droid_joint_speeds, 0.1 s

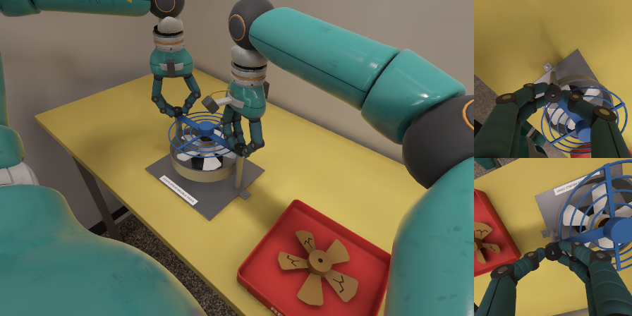R joints 141 21 -78 73 110 -93 10, 445 143 141, 0 0 -100, 27 96 0, 16, tips 0 -19 145, 12 16 146, -12 13 146. L joints 2 125 38 106 -60 86 -4, 440 344 141, 0 0 -100, 77 -64 0, 16, tips 0 19 145, 12 -15 146, -12 -13 146. Torso joints 350. Base. Camera 111 -101 488, 58 44 -68, 65 -76 7

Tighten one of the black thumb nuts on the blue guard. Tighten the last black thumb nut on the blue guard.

[0.17, 0.03, -0.25, -0.02, 0.22, 0.16, 1.80, 0.99, 0.000, 0.000, 0.000, 0.000, 0.000, 0.000, 0.000, 0.000, 0.000, -0.11, -0.05, 0.15, -0.02, -0.01, 0.04, -1.93, 0.99, 0.000, 0.000, 0.000, 0.000, 0.000, 0.000, 0.000, 0.000, 0.000, -0.003, 0.000, 0.000, 0.00]
